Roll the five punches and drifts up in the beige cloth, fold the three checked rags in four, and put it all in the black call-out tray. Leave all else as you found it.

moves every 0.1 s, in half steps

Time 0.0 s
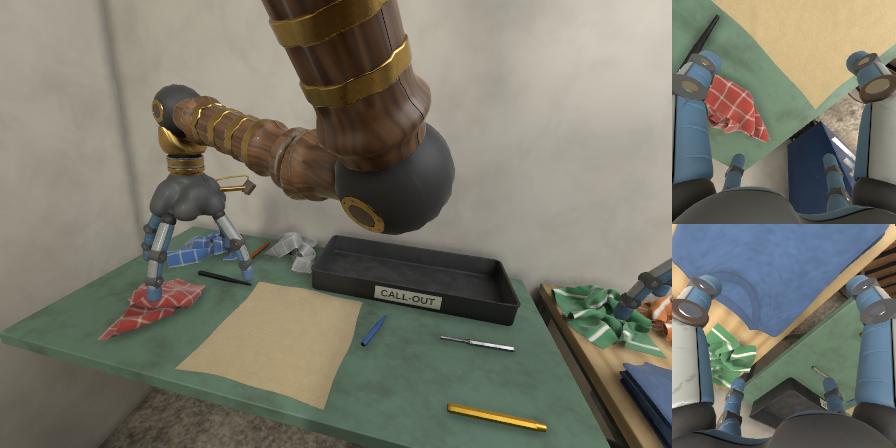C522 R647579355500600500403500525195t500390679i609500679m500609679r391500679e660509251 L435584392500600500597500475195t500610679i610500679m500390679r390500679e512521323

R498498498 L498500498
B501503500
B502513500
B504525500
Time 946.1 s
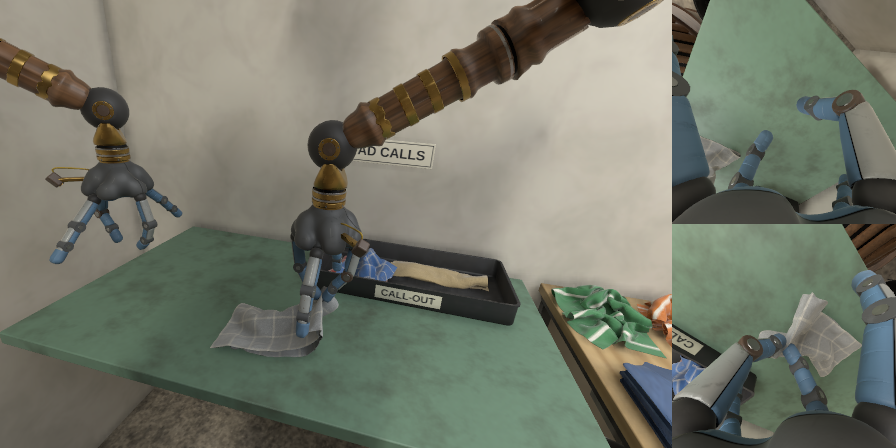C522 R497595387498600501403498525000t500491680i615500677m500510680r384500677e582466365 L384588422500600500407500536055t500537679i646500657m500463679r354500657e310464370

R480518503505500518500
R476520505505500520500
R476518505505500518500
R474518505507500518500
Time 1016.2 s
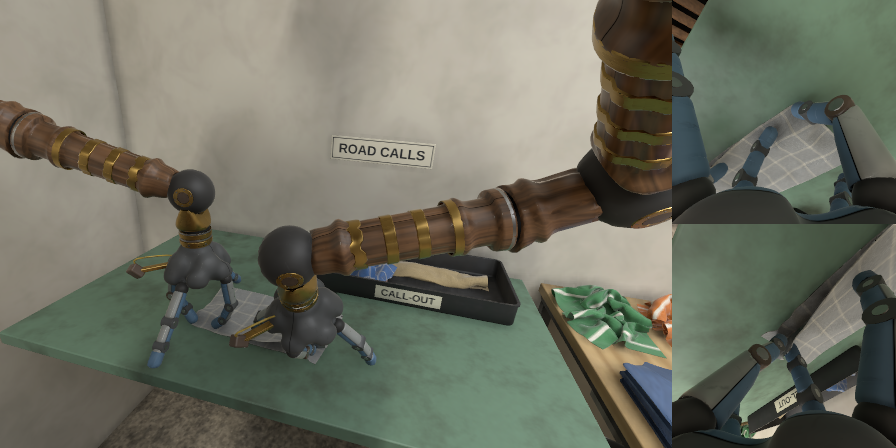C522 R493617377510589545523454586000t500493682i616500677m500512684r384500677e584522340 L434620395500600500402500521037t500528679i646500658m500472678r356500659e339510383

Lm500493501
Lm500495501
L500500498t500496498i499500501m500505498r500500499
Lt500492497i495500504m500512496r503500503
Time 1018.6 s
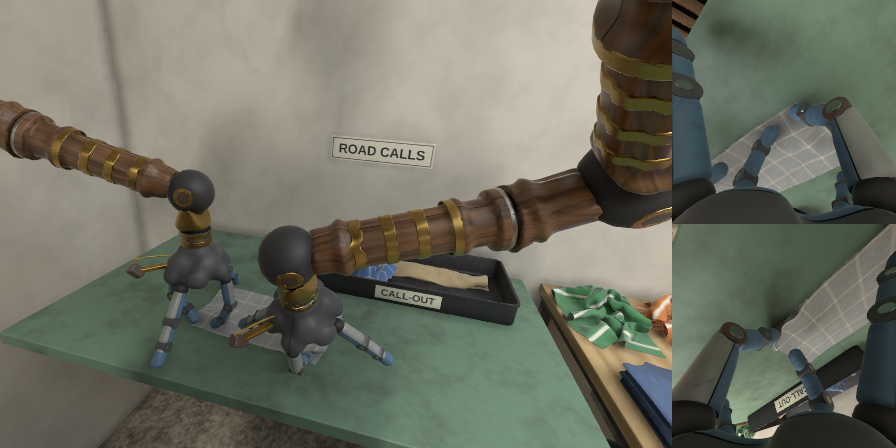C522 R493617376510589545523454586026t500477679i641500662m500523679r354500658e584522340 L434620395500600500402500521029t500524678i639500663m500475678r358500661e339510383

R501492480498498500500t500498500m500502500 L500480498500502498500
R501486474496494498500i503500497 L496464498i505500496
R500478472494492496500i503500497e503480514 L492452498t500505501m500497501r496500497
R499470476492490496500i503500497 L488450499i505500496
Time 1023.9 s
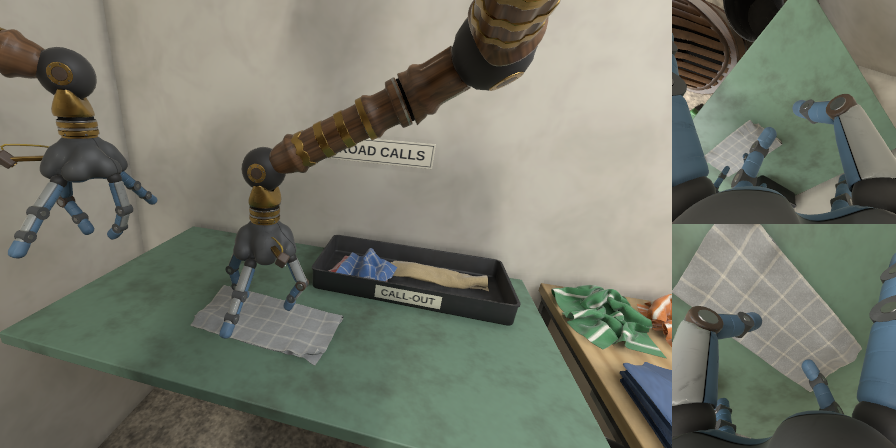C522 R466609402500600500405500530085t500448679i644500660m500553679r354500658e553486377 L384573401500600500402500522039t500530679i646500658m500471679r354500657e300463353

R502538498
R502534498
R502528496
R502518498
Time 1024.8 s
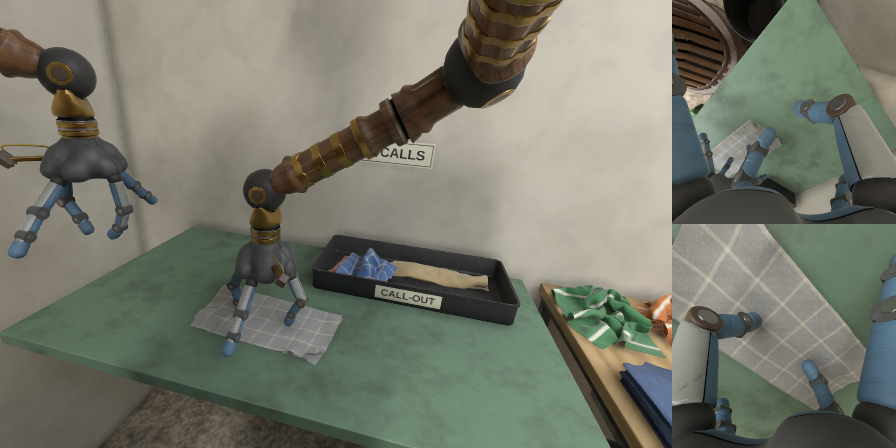C522 R466619402500600500405500530085t500448679i644500660m500553679r354500658e550492376 L384573401500600500402500522039t500530679i646500658m500471679r354500657e300463353

R502502498
R502504498
R500504498
R500502498
hold
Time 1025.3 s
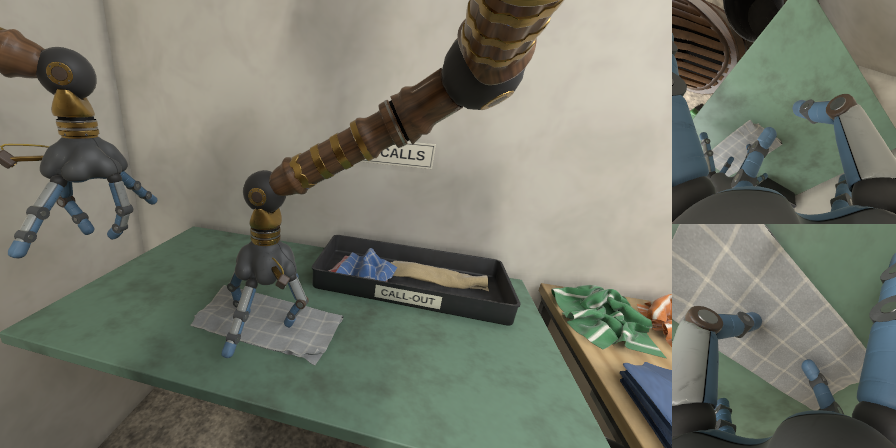C522 R466620402500600500405500530085t500447679i644500660m500552679r354500658e550492376 L384573401500600500402500522039t500530679i646500658m500471679r354500657e300463353

hold
Rt500505500i502500498m500495500
R502502498
R502504498t500505500
Rt500505500m500495500
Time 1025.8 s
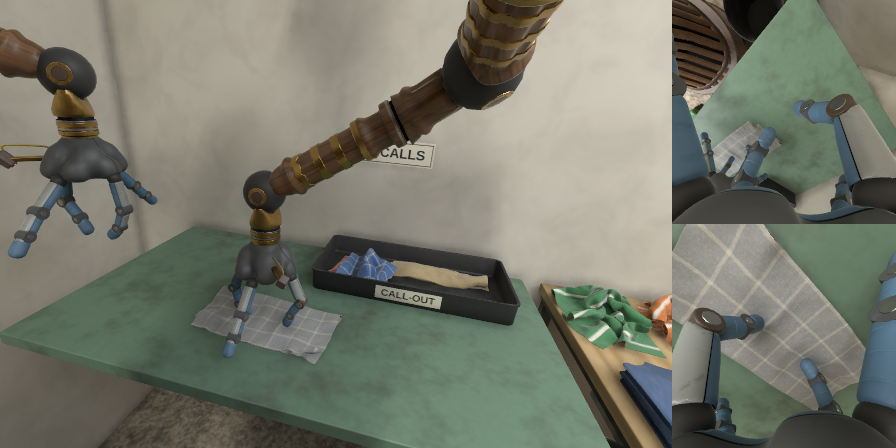C522 R466620402500600500405500530077t500452679i643500661m500548679r354500658e550492376 L384573401500600500402500522039t500530679i646500658m500471679r354500657e300463353

Rt500505500m500495500
R500502498t500505500
Rt500505500m500496500
Rt500505500m500496500
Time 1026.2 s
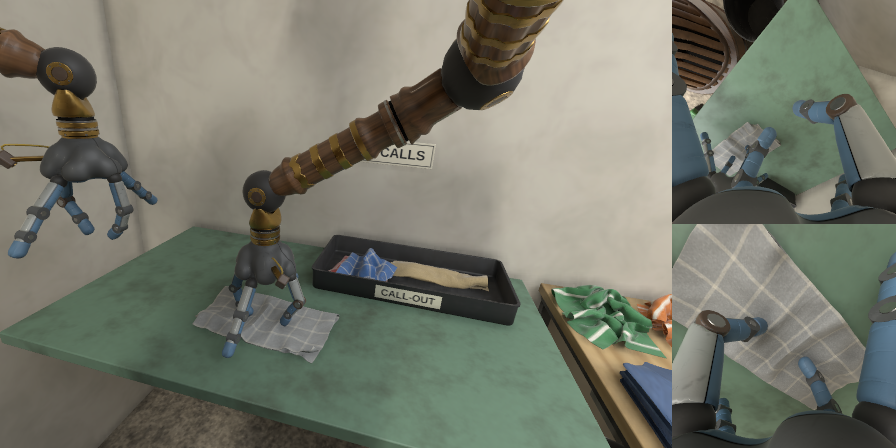C522 R466620402500600500405500530066t500458679i643500661m500544679r354500658e550492376 L384573401500600500402500522039t500530679i646500658m500471679r354500657e300463353

R502502496t500504500m500496500
Rt500504500m500496500
Rt500504500m500496500
R502504498t500504500m500496500
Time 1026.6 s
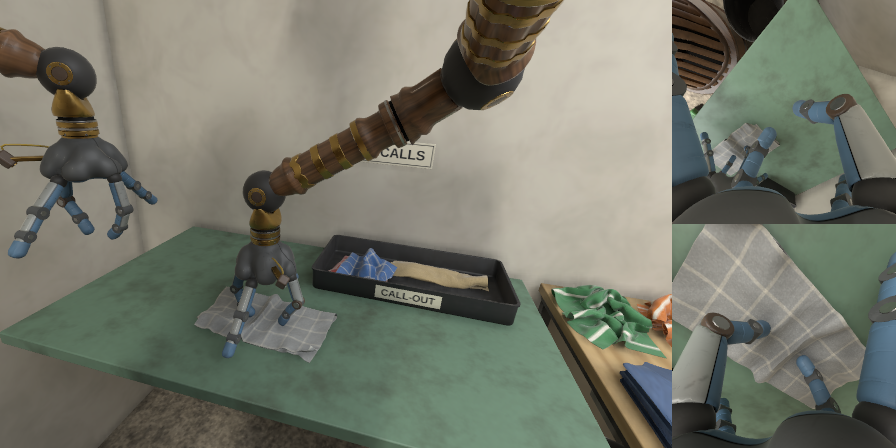C522 R466620402500600500405500530057t500463678i643500661m500539678r354500658e550492376 L384573401500600500402500522039t500530679i646500658m500471679r354500657e300463353

Rt500504500m500496500
Rt500504501m500496501
Rm500496501
Rt500504500m500496500
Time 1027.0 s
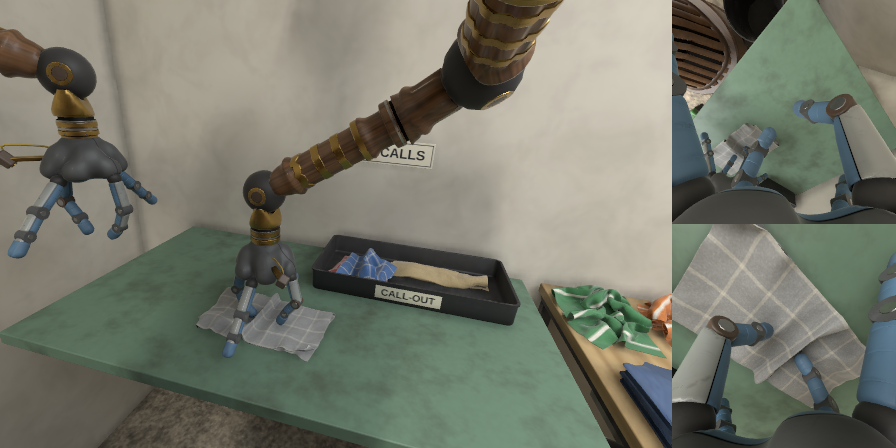C522 R466620402500600500405500530049t500467679i643500661m500536679r354500658e550492376 L384573401500600500402500522039t500530679i646500658m500471679r354500657e300463353

Rt500505500m500495500
Rt500505500m500495500
Rt500504500
Rt500504500m500496500
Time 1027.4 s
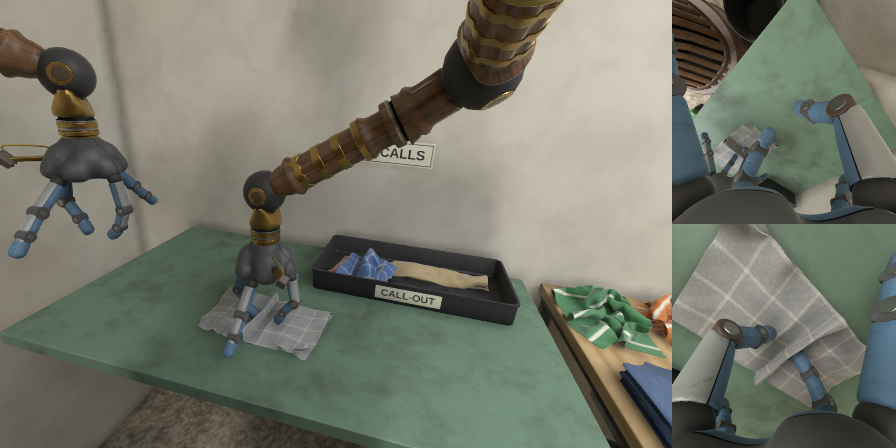C522 R466620402500600500405500530037t500473678i643500661m500530679r354500658e550492376 L384573401500600500402500522039t500530679i646500658m500471679r354500657e300463353

Rt500504500m500496500
Rm500496500
Rt500503501m500496501
Rt500503501m500496501
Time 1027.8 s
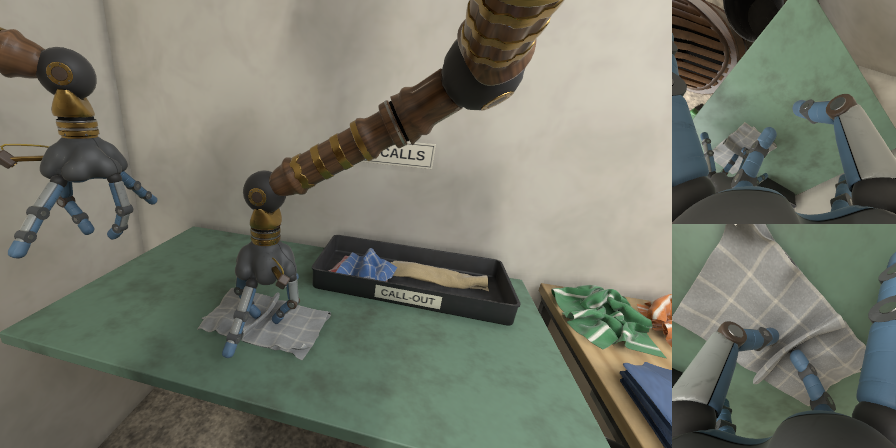C522 R466620402500600500405500530028t500478678i643500661m500525679r354500658e550492376 L384573401500600500402500522039t500530679i646500658m500471679r354500657e300463353

Rt500503501m500496501
Rt500504500m500495500
Rt500505500m500495500
Rt500505500m500495500
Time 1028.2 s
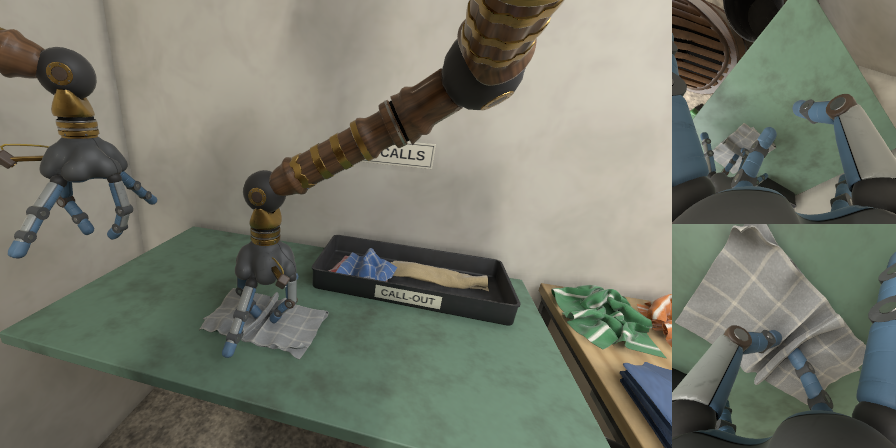C522 R466620402499600500405499530019t500482679i643500661m500521679r354500658e550492376 L384573401500600500402500522039t500530679i646500658m500471679r354500657e300463353

Rt500504500m500495500
Rt500504501m499500500
Rt500504501
Rt500504500
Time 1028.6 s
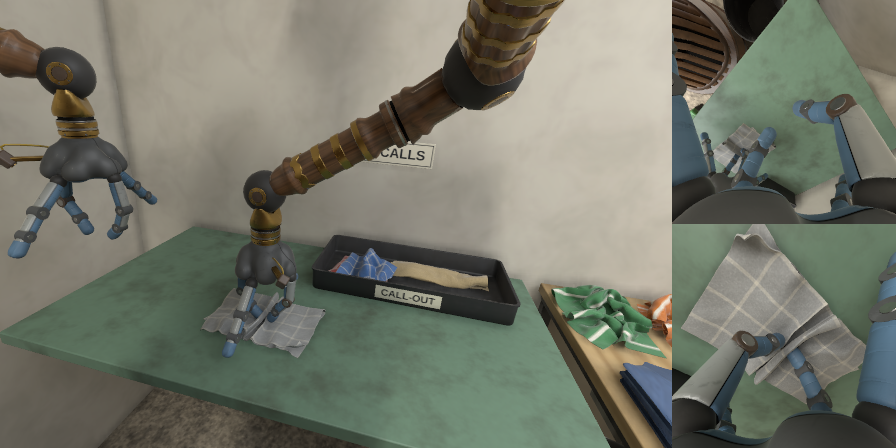C522 R466620402499600500405499530011t500489679i643500661m500520679r354500658e550492376 L384573401500600500402500522039t500530679i646500658m500471679r354500657e300463353

R502504496t500505500
Rt500505500
Rt500505500
Rt500501499m500496499
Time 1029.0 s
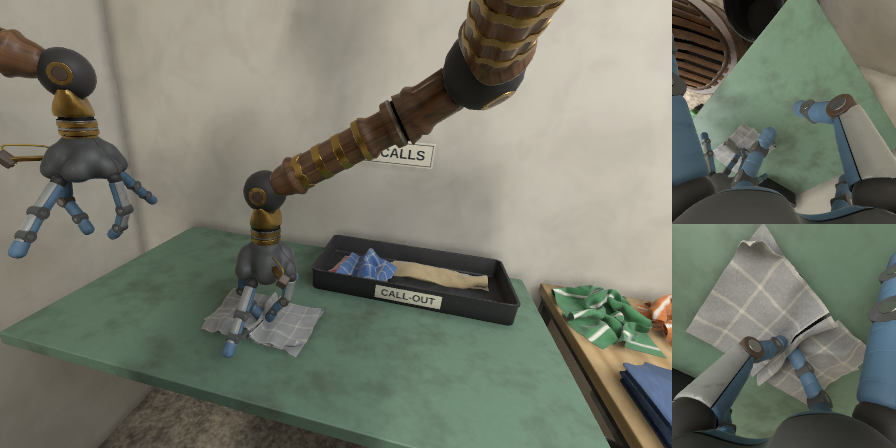C522 R466620402499600500405499530006t500494679i643500661m500520679r354500658e550492376 L384573401500600500402500522039t500530679i646500658m500471679r354500657e300463353

Rt500504497i501500499m500491496r504500503
Rt500506496i496500503m500487494r507500506
Ri492500506r508500506
Ri492500506r508500506
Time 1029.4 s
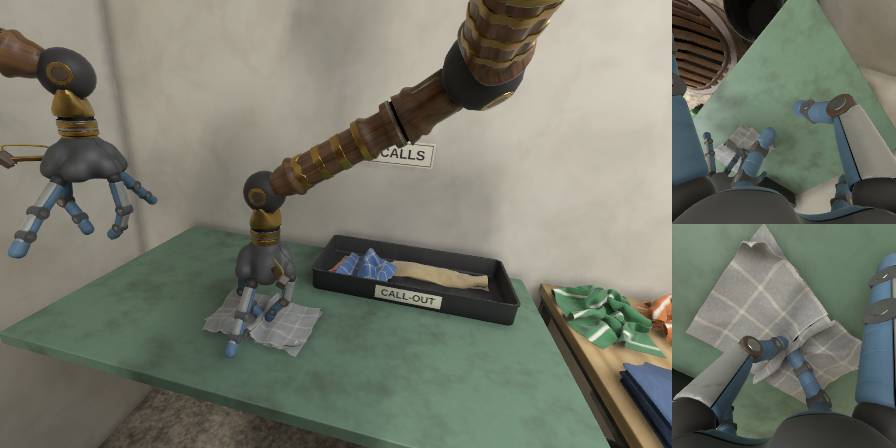C522 R466620402499600500405499530003t500495678i634500668m499517678r361500663e550492376 L384573401500600500402500522039t500530679i646500658m500471679r354500657e300463353

Ri495500504r508500506
Ri499500501r508500505
Rr508500505
Rt500508495i499500500m501486493r508500505
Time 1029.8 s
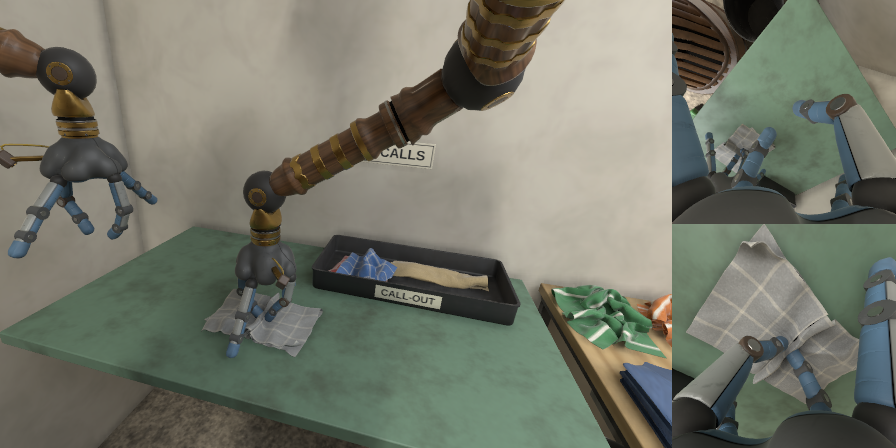C522 R466620402499600500405499530003t500495678i630500670m499517678r371500669e550492376 L384573401500600500402500522039t500530679i646500658m500471679r354500657e300463353

Rr508500505
Rt500509495r508500505
Ri503500498r509500504
Rr508500504
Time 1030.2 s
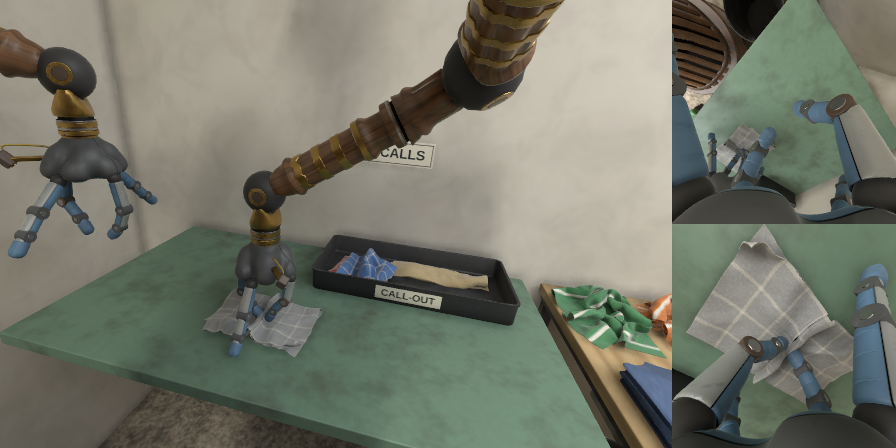C522 R466620402499600500405499530003t500495678i624500674m499517678r381500675e550492376 L384573401500600500402500522039t500530679i646500658m500471679r354500657e300463353

Rm501486492
hold
R502496498
R502494498
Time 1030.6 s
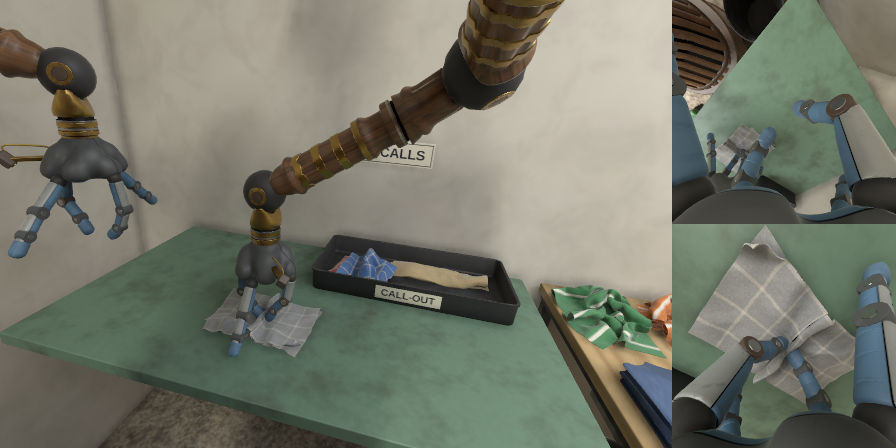C522 R466620402499600500405499530002t500495678i626500673m500517678r384500677e550492376 L384573401500600500402500522039t500530679i646500658m500471679r354500657e300463353

R500488498
R500478496500498498500
R502472496
R502474496
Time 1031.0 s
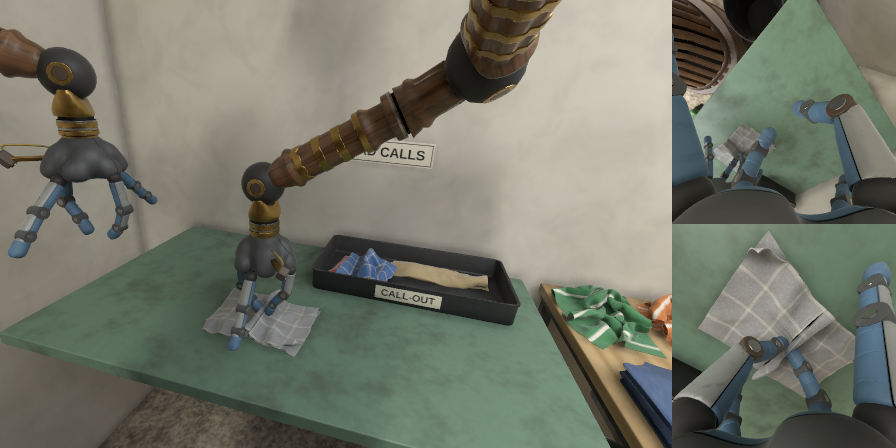C522 R466616402500600500404500530002t500495678i626500673m500517678r384500677e551490377 L384573401500600500402500522039t500530679i646500658m500471679r354500657e300463353

R502474498
R500472500
R500472498e498480506
R502474498
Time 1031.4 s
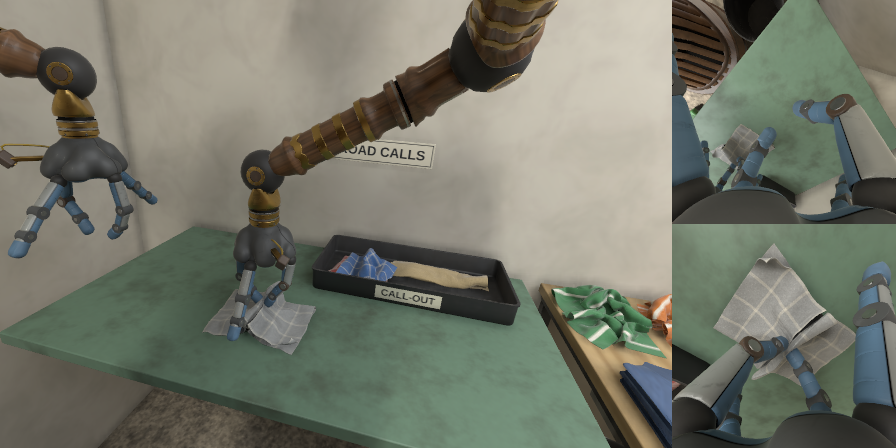C522 R466610402500600500404500529002t500495678i626500673m500517678r384500677e552486377 L384573401500600500402500522039t500530679i646500658m500471679r354500657e300463353

R502472498
R502472498
R502474496
R502474498
